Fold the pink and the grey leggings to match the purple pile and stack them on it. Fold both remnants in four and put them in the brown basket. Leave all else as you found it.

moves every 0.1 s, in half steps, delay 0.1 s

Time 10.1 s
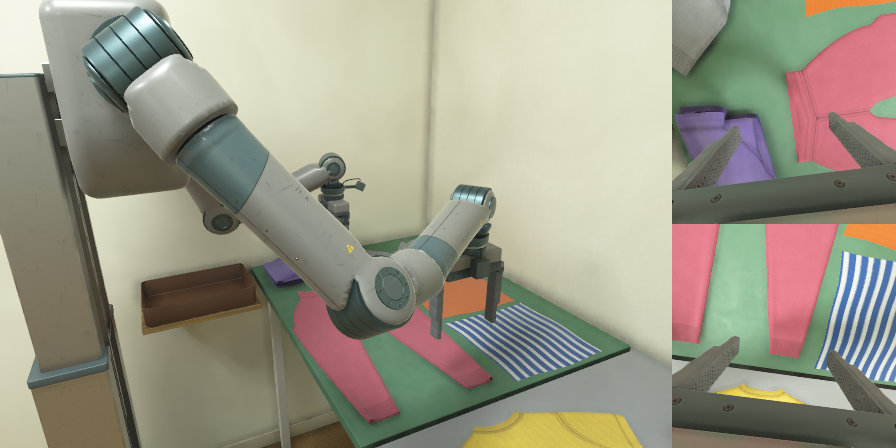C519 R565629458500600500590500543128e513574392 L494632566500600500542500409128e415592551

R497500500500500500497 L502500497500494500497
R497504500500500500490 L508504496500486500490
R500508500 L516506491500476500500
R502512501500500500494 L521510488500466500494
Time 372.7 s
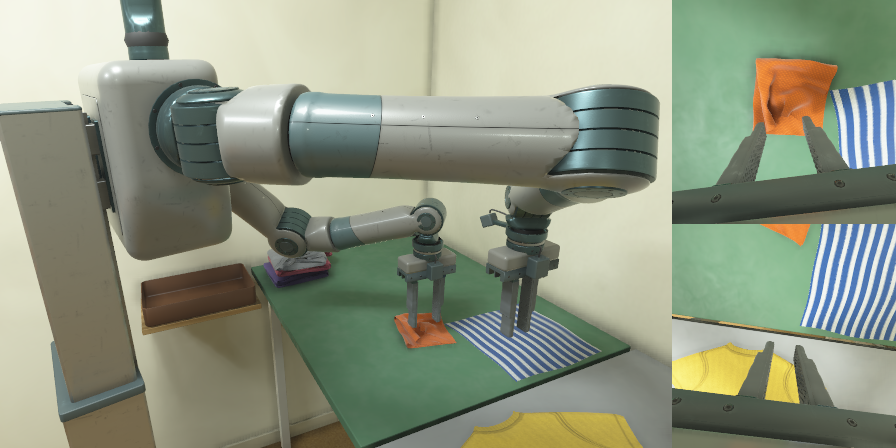C519 R586621443500600500591500543030e569517367 L550645490500600500592500538054e470593512

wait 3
L497506500
R497498500 L497518500
L497532500
L497540500498498499500
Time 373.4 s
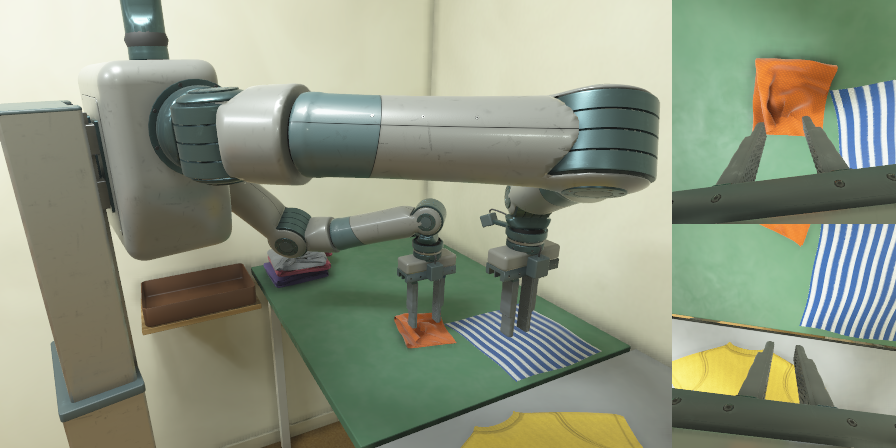C519 R586621443500600501591500542030e569517367 L550647490500600500592500538054e469594512

L497542500
L497542500
L497538500
L497528500
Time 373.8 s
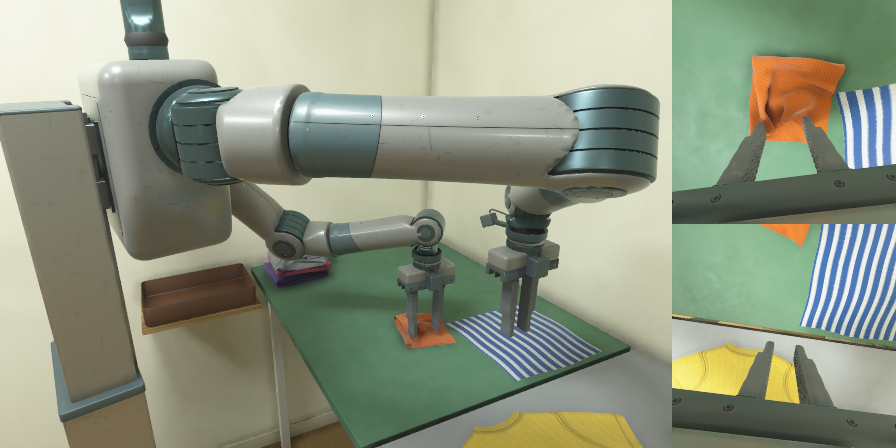C519 R586621443500600501591500542030e569517367 L550653490500600500592500539054e468595511

L497518500
L497512500501500498497
L497510500500500500496
L497508500500500500500
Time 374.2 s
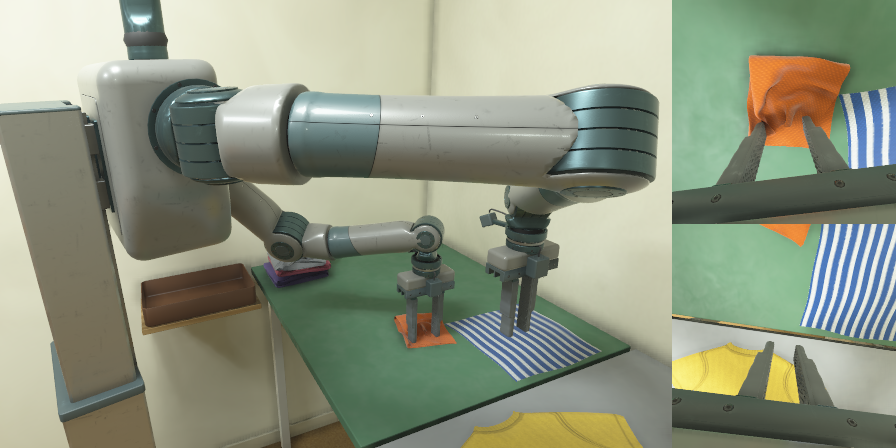C519 R586621443500600501591500542030e569517367 L551656490500600500592500539050e468595510

L497506500
L497506500500500500503
L497504500
hold
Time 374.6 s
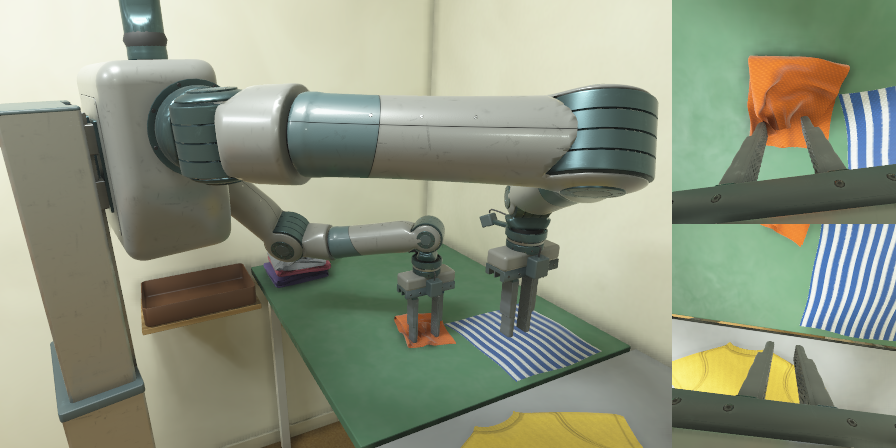C519 R586621443500600501591500542030e569518367 L551656490500600500592500539053e468595510

hold
hold
L497504500500500500505
L499504502
L500504503500500500505
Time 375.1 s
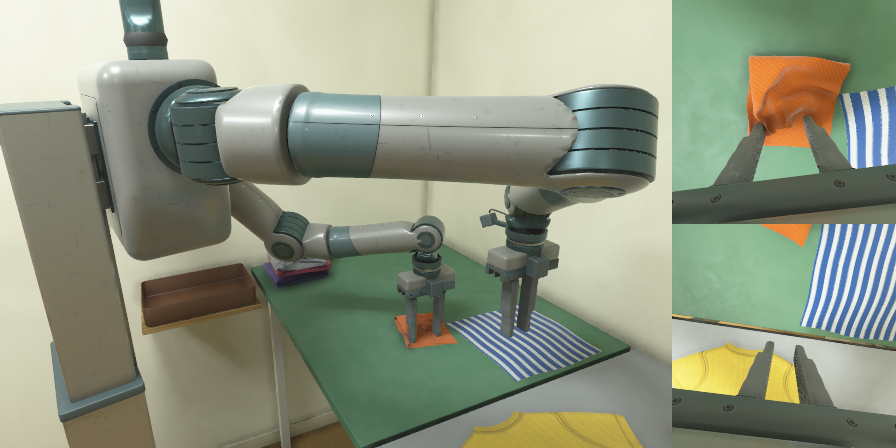C519 R586621443500600501591500542030e569517367 L551656490500600500592500539058e468595510

L502504504
L502504504500500500505
L505504503
L503504502500500500505
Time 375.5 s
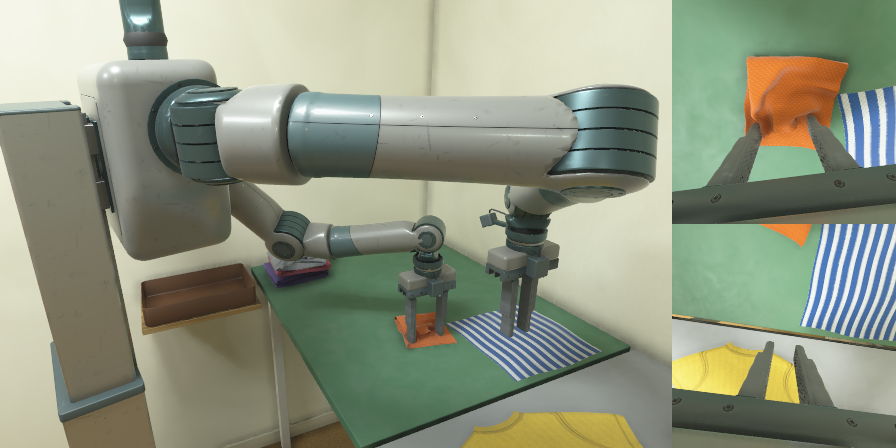C519 R586621443500600501591500542030e569517367 L552656490500600500592500539067e469595510

L505504503
L505504503500500500506
L505504503
L504504505500500500505
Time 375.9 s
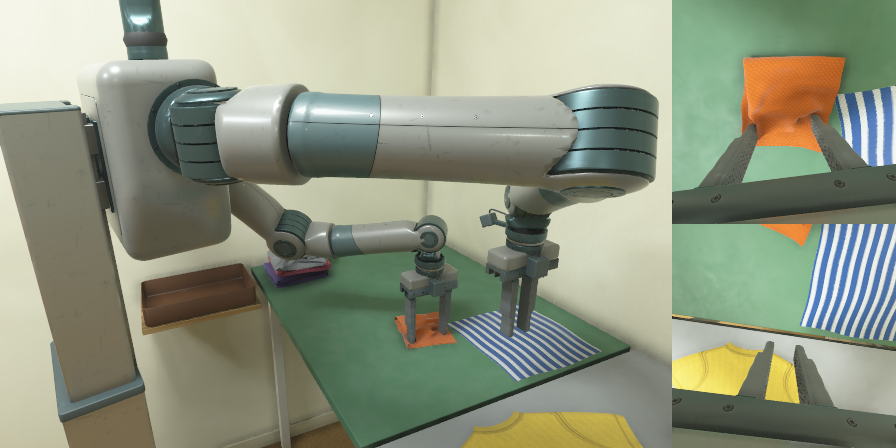C519 R586621443500600501591500542030e569517367 L553656491500600500592500539078e470594510

L504504505
L504504505498500499505
L505504503
L505504503500500500505
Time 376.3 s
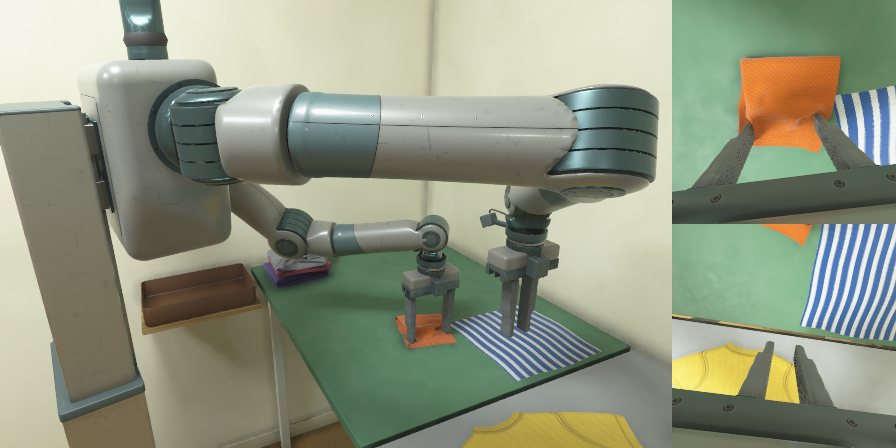C519 R586621443500600501591500542030e569517367 L554656491500600500592500539087e470593510

L505504503
L502504504
L500504503
hold
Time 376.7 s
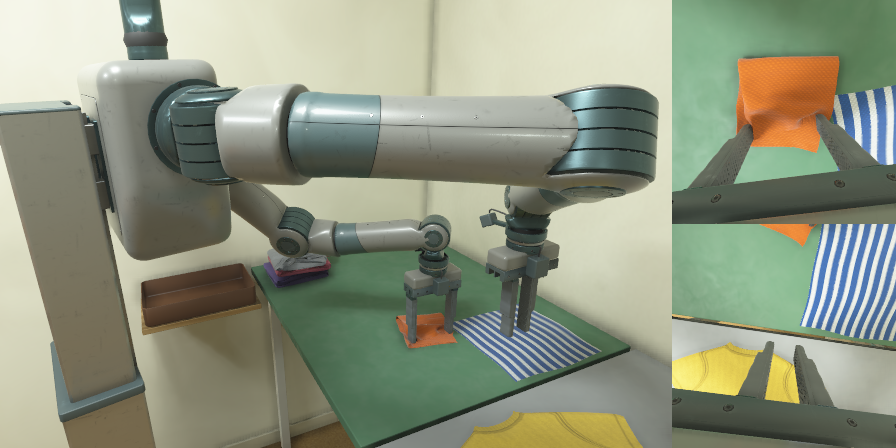C519 R586621443500600501591500542030e569517367 L555656492500600500592500539092e471592509

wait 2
L498506503499500502500
L498506503498502503500
hold
L496506502499500502504
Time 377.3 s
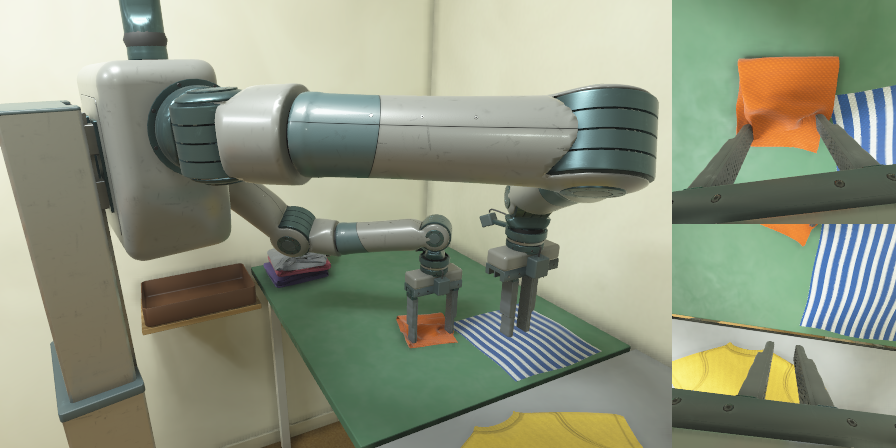C519 R586621443500600501591500542030e569517367 L555656492499600500592501539092e472591509

L494506501499500502500
L493506500499500502504
L490504500
L488506499499500502504
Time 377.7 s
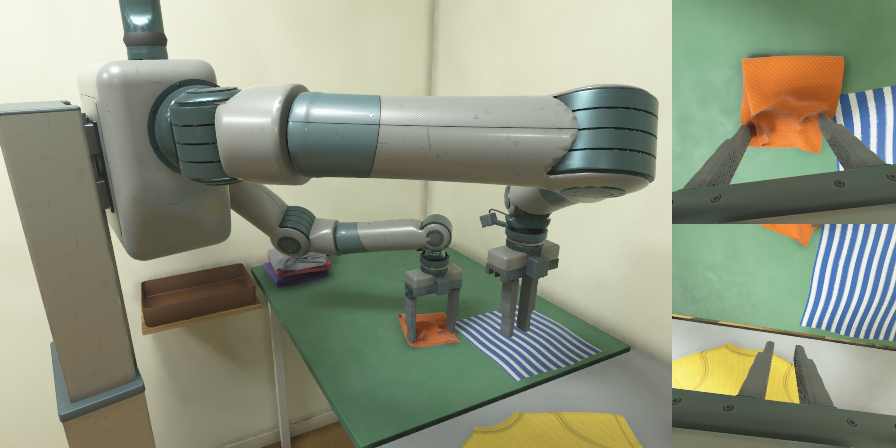C519 R586621443500600501591500542030e569517367 L555656492500600499592501538100e472592510

L488506499
L487506498498500503505
hold
L487506498499500504503
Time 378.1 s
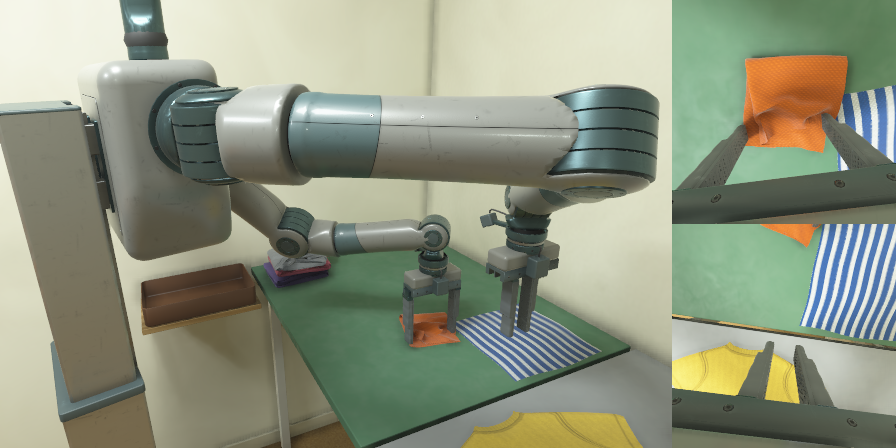C519 R586621443500600501591500542030e569517367 L554656492500600499592500538109e471593510

L485506497
hold
L488508496
hold
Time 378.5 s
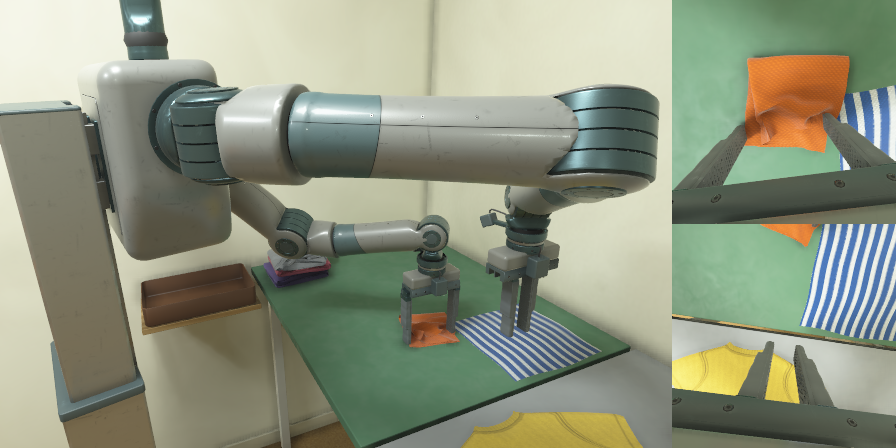C519 R586621443500600501591500542030e569517367 L554656491500600500592500538112e470593510

hold
L491506499
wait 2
L491496499
L492484501
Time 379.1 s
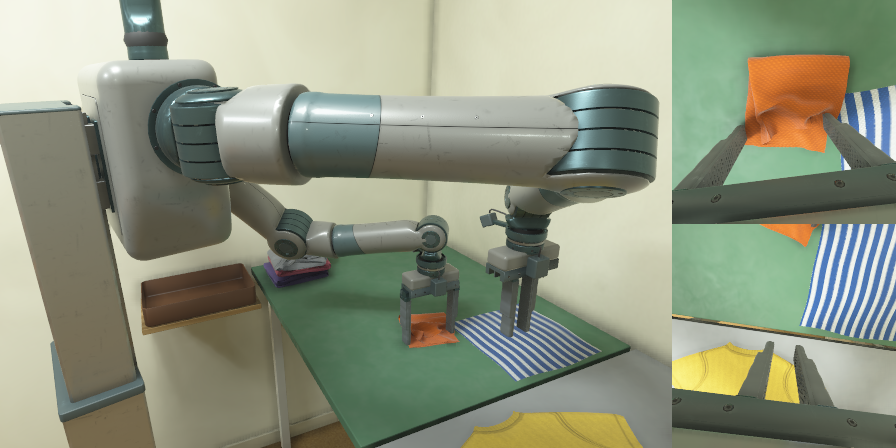C519 R586621443500600501591500542030e569517367 L553656491500600500592500538112e470594510

L492466501
L496446502e513478509
L496438502e516472519
L498438503e518468527
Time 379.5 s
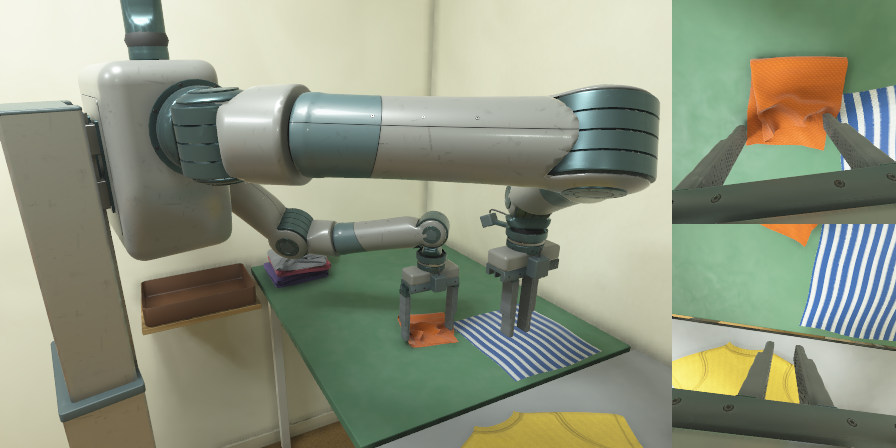C519 R586621443500600501591500542030e569517367 L553651491499600499592502538112e471592511

L496450502e517472529
L498460503e516476526
L496476502e512482518
hold
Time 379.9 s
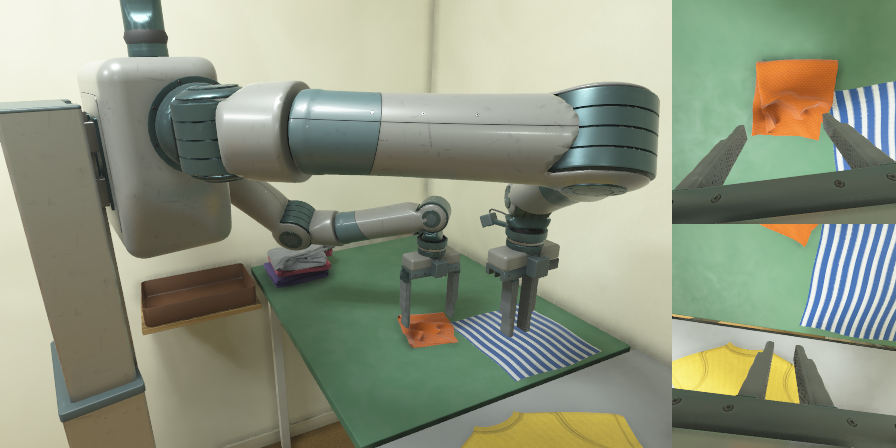C519 R586621443500600501591500542030e569517367 L553643492498600499592502538112e473589515

hold
hold
hold
L498494503500508500496
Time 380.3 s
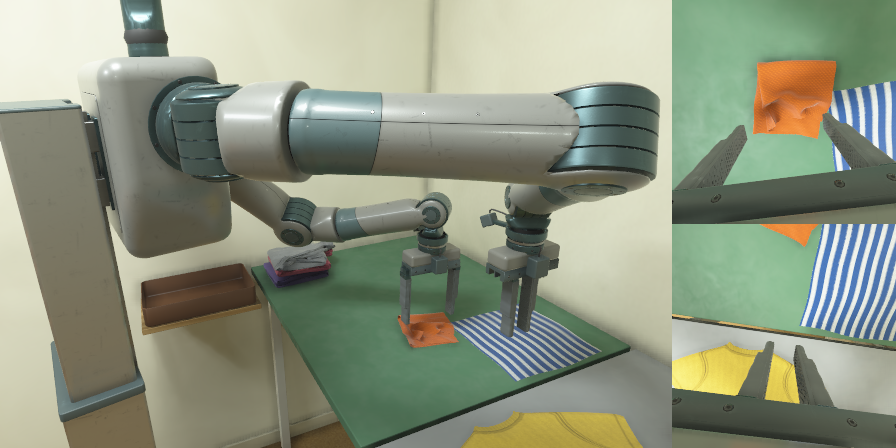C519 R586621443500600501591500542030e569517367 L553642492498600499592502538112e473588516

L497492508500518500488
L496488512498530499500
L496486519498540499492
L497486522498546499500
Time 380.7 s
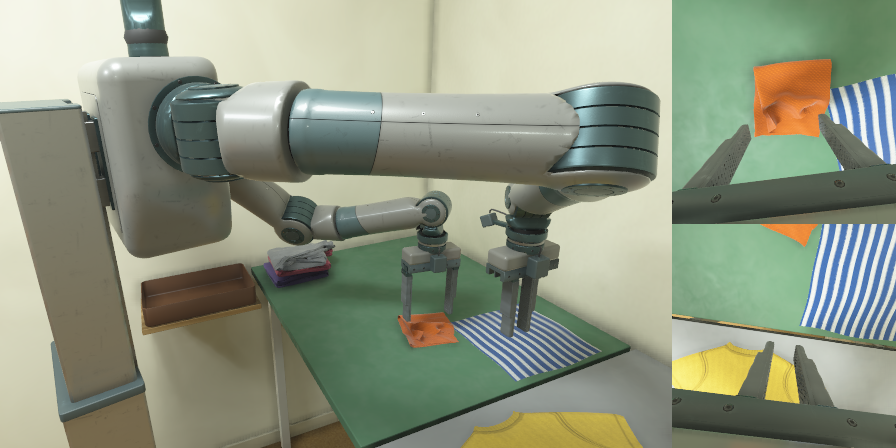C519 R586621443500600501591500542030e569517367 L553641493498600499596502526092e473587518

L497486522500548497492
L497488522501550498500
L495490521501550498492
L497492522500550500500
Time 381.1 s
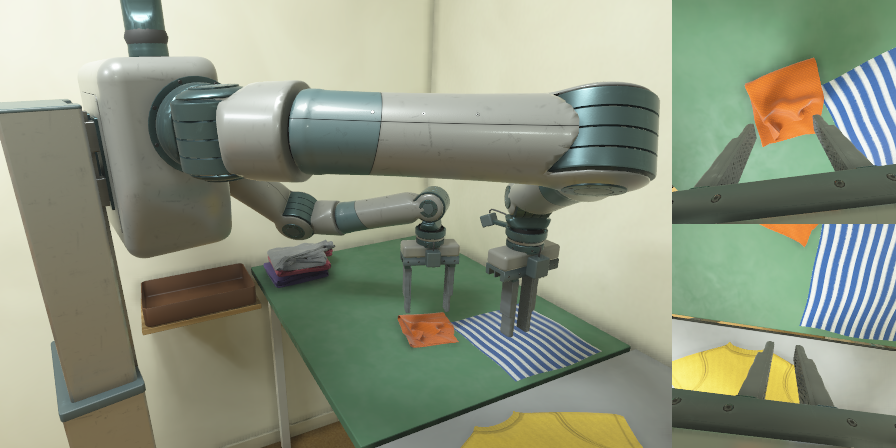C519 R586621443500600501591500542030e569517367 L552640497499600500600501500076e473585523

L497492522498550499492
L497494522498550499500
L496496524500550497492
L497496522500550497500
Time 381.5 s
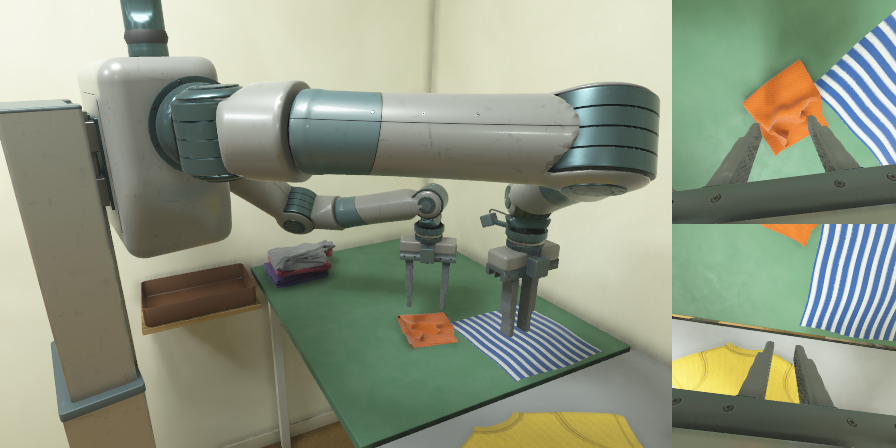C519 R586621443500600501591500542030e569517367 L552639500499600499596500473060e473583528

L498496520500550497494e503480531
L497498522498550499500
L497500522497550498495
L495502521497550498500
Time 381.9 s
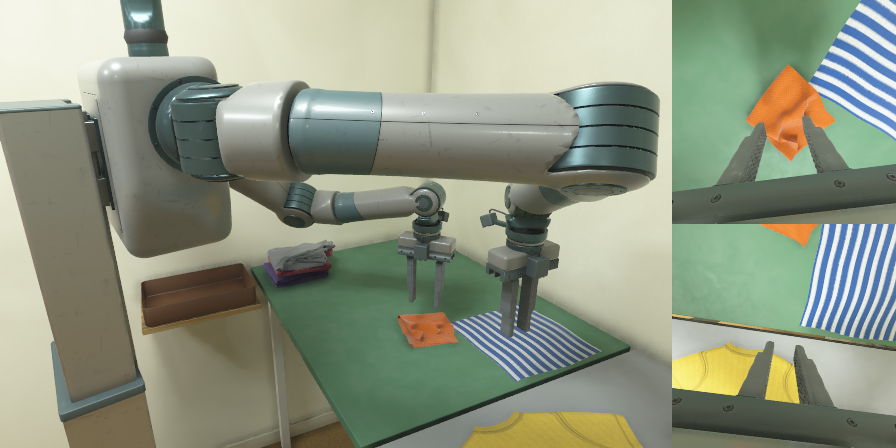C519 R586621443500600501591500542030e569517367 L552639503500600499585499448049e472581533

L497504522495550497495
L495508521495550497500
L498510520495550497495
L498512520495550497500
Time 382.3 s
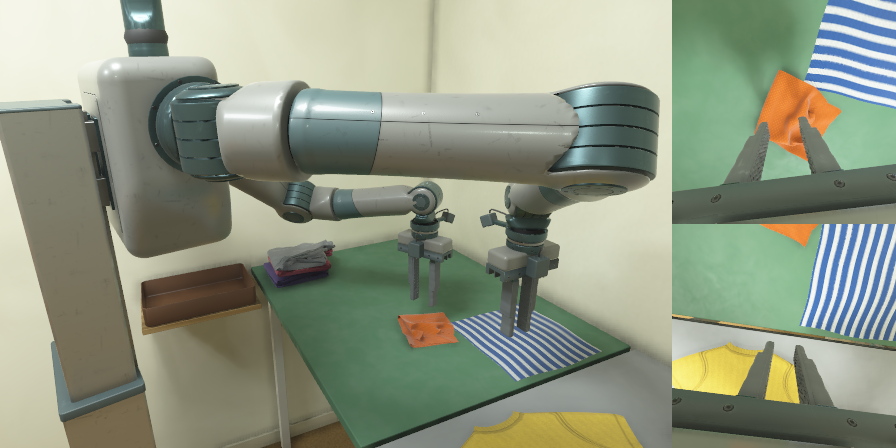C519 R586621443500600501591500542030e569517367 L552640507501600496568496427039e471580537

L498514520496550495495
L498516520496550495500
L497518522496550495495
L496518519497548498500
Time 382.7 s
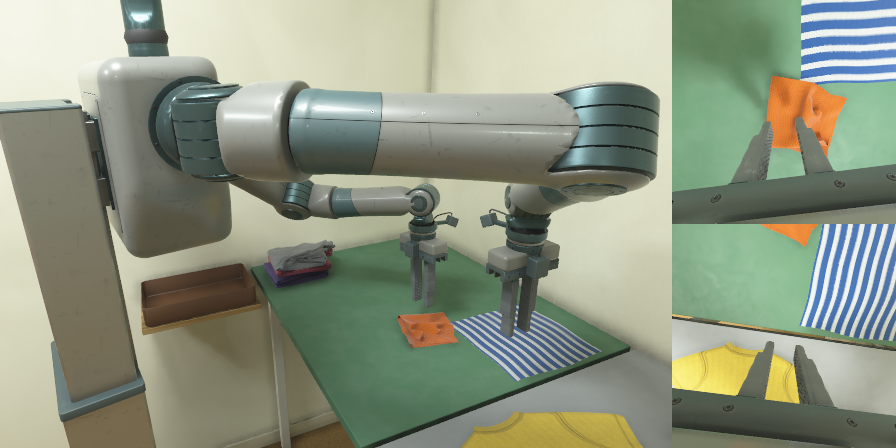C519 R586621443500600501591500542030e569517367 L552643510502600494545493411029e469579541

L497518518497544498500
L497514515497536498500
L496512512497526498500
L497506508498516499500
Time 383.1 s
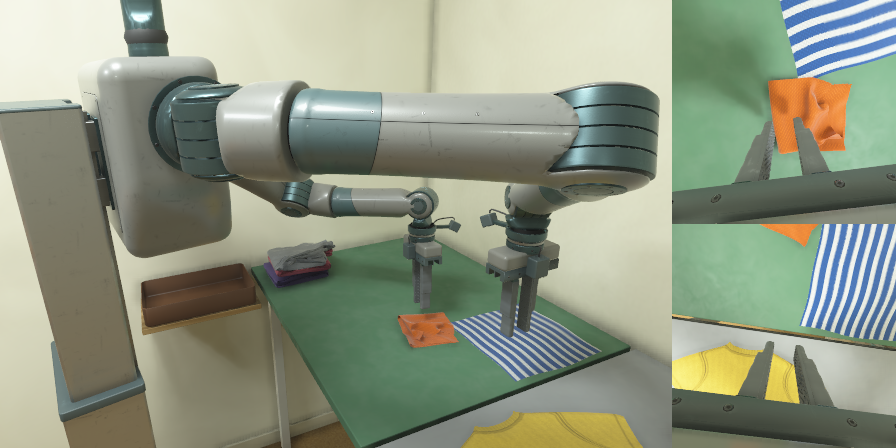C519 R586621443500600501591500542030e569517367 L552646512502600491526491404029e469578543

hold
hold
hold
hold
L497500500
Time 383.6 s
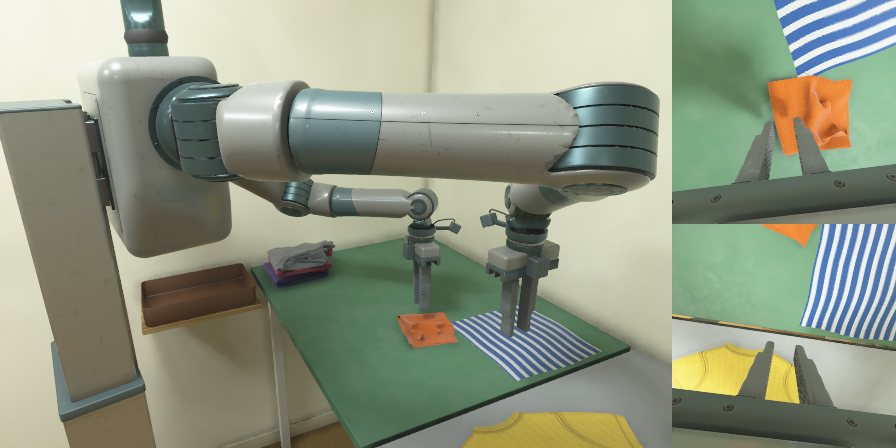C519 R586621443500600501591500542030e569517367 L552646513501600491522491403029e469578543

L496508502
L496520502
L496528502501500498500
L496534502
L497534505
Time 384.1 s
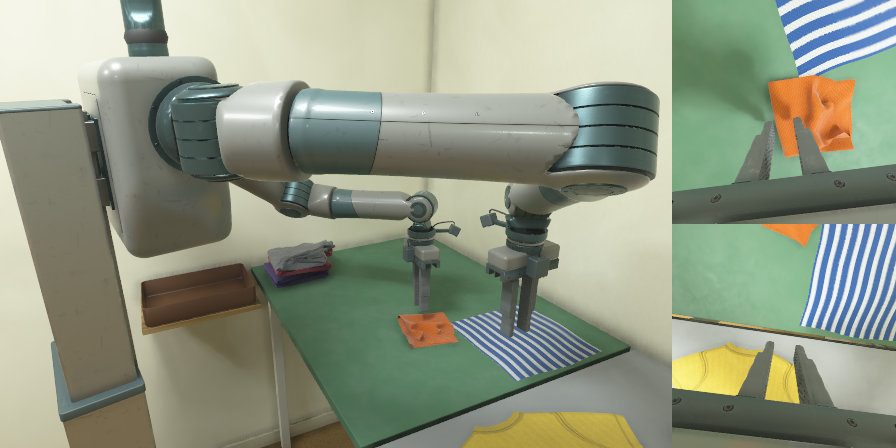C519 R586621443500600501591500542030e569517367 L552649513502600491522491403029e468579542

L497532505
L498524503
L497516500
hold
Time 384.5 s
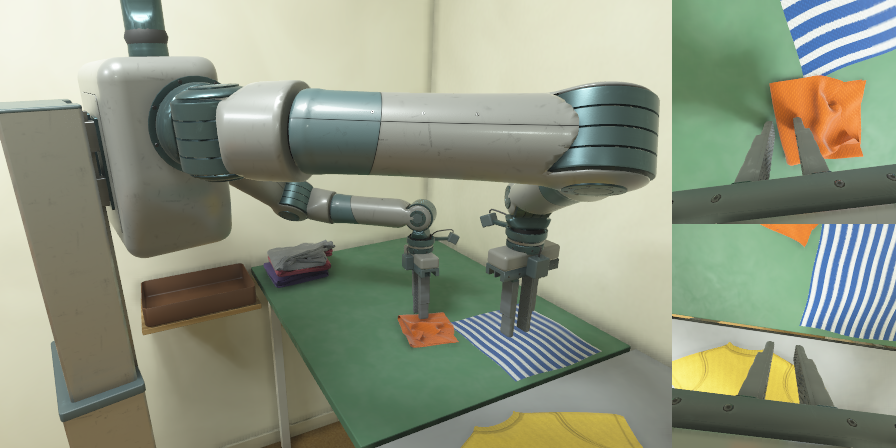C519 R586621443500600501591500542030e569517367 L552655514502600492522491403029e468581541

L497504500
L497502500
L497504500
hold
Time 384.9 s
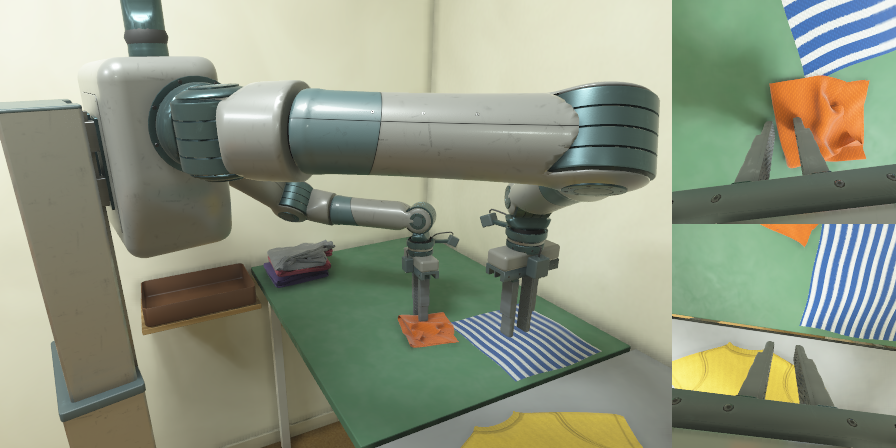C519 R586621443500600501591500542030e569517367 L552656514502600492522491403029e468581540

L497504498
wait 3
L498502499
hold
hold
L497500498498500499494
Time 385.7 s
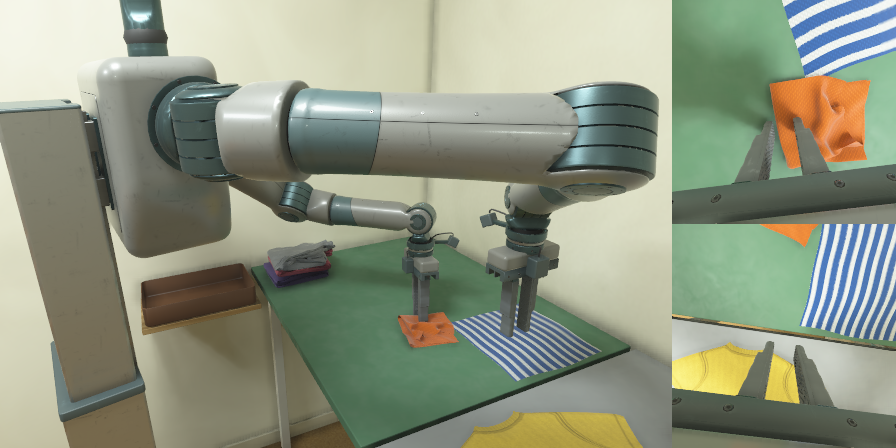C519 R586621443500600501591500542030e569517367 L552656514502600492522492403029e468581540

L497500498497500498500
L498500496496500499495
L499500494496500499500
L497500493496500499496
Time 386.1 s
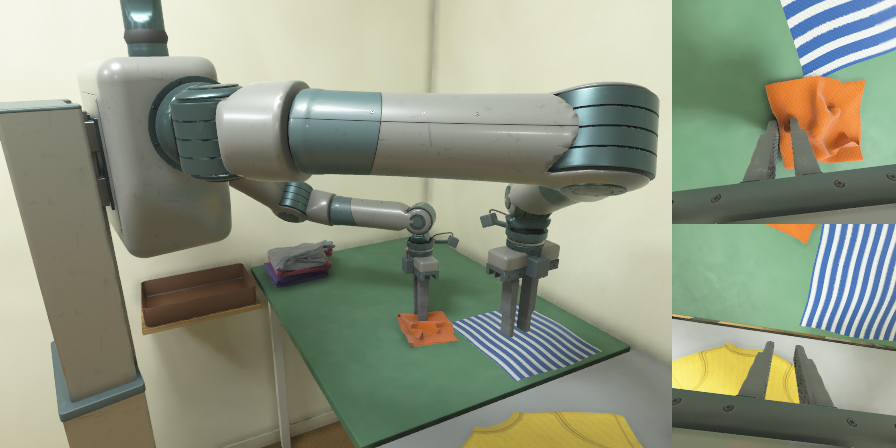C519 R586621443500600501591500542030e569517367 L552656513502600491522490403018e468581540

L499500492496500499500
L497500493496500499493
L497500493496500499493
L497500493498500499495
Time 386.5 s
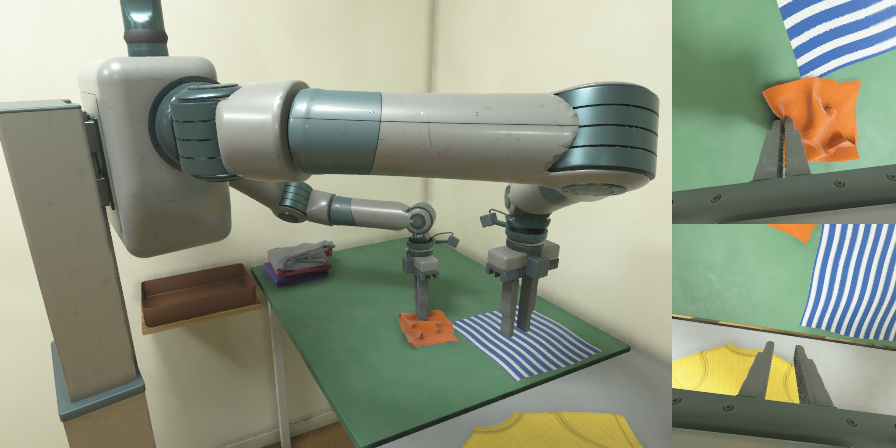C519 R586621443500600501591500542030e569517367 L552656512503599488522488403005e468581540

hold
L498502496
hold
L497500498
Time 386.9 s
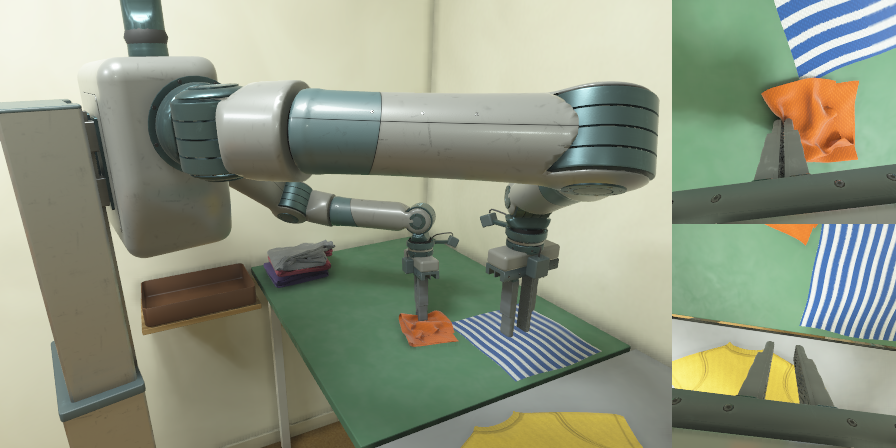C519 R586621443500600501591500542030e569517367 L552656511503599488522488403003e468582540

hold
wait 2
L496488502502500501500
L492474504504500501500
L490454508508500503500
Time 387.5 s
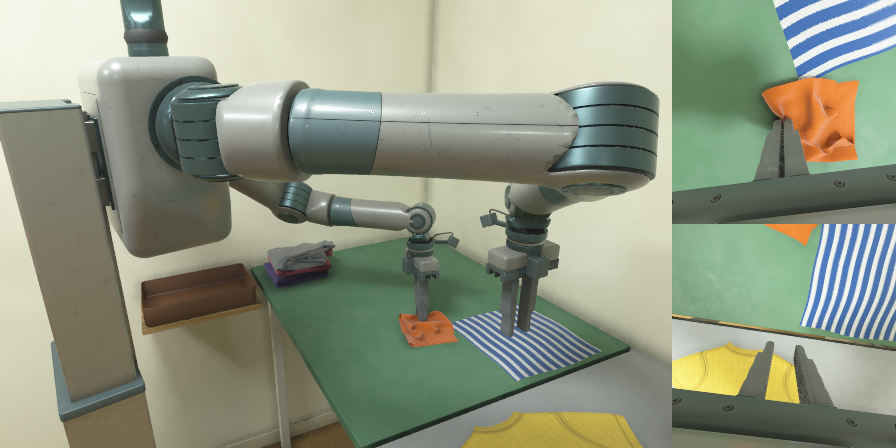C519 R586621443500600501591500542030e569517367 L552655511503599489522488403003e468581540

L487438508510502502500
L487426508512502504500
L485422507512504504500
L485420504513506502500
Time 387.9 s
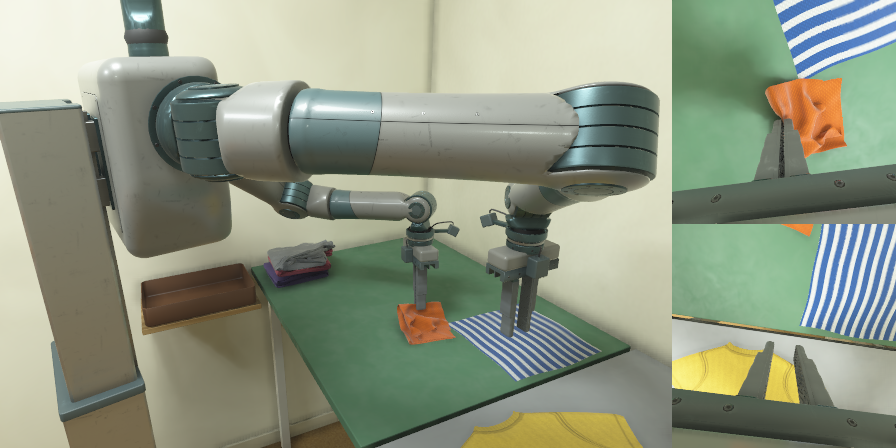C519 R586621443500600501591500542030e569517367 L551645513501600495521494402003e469578543

L482422502513510502500
L480420501513512502500
L478422499512512504500
L478426497512512504500e520462514
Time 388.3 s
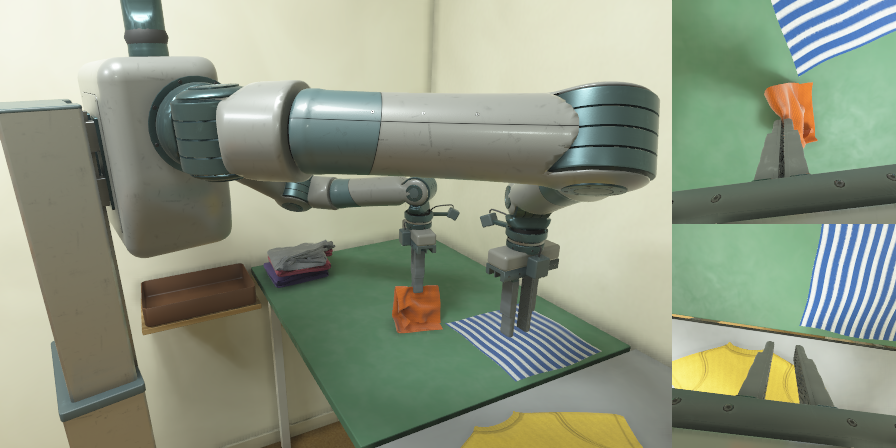C519 R586621443500600501591500542030e569517367 L548633513500600501516501401003e470574546

L479432495512512504500e520456517
L481444496510510502500e519454518
L485456497509508501500e517458517
L488472499
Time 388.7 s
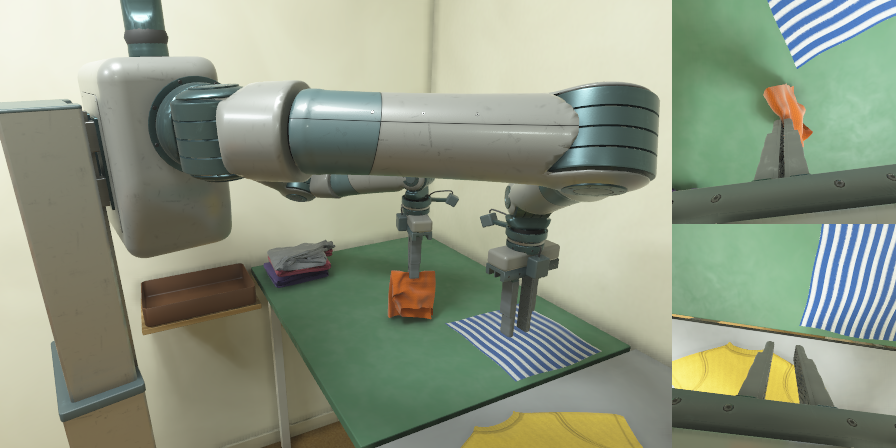C519 R586621443500600501591500542030e569517367 L546623512500600508510508401003e472568549

hold
hold
hold
hold
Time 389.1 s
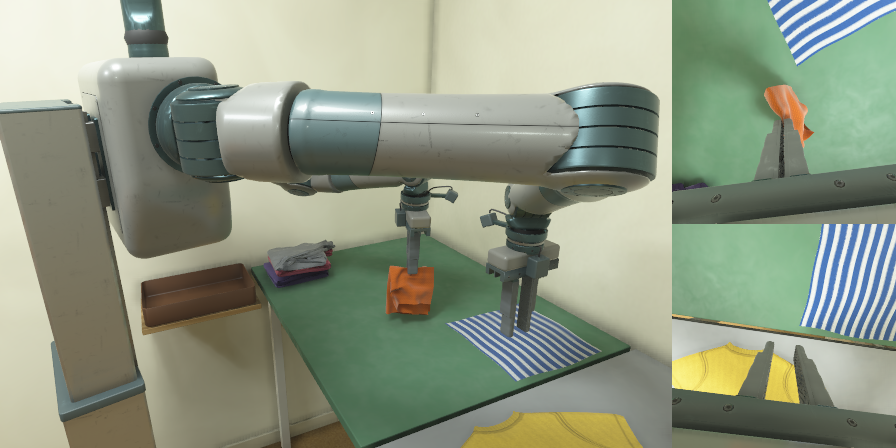C519 R586621443500600501591500542030e569517367 L545622512499600509509509401003e473566550

hold
hold
hold
hold
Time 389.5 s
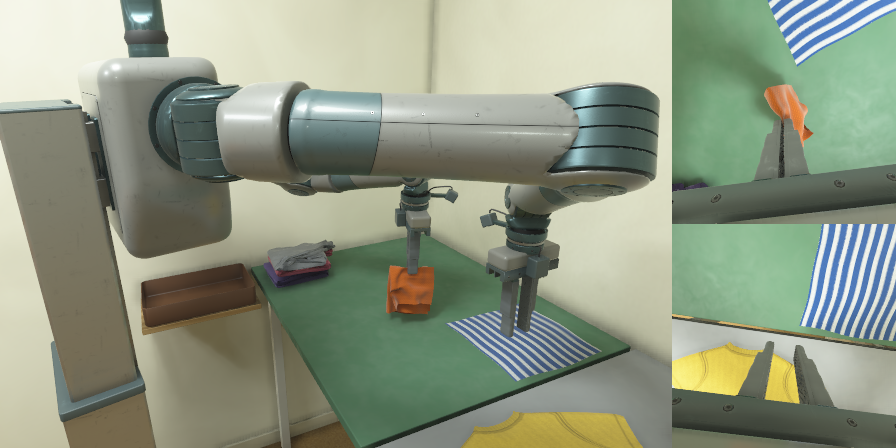C519 R586621443500600501591500542030e569517367 L545622512499600509509509401003e473566550

hold
hold
hold
hold
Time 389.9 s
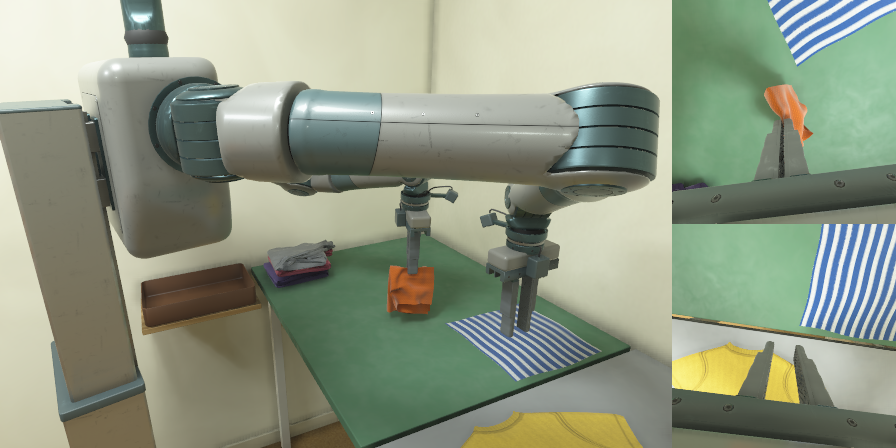C519 R586621443500600501591500542030e569517367 L545622512499600509509509401003e473566550

hold
hold
hold
hold
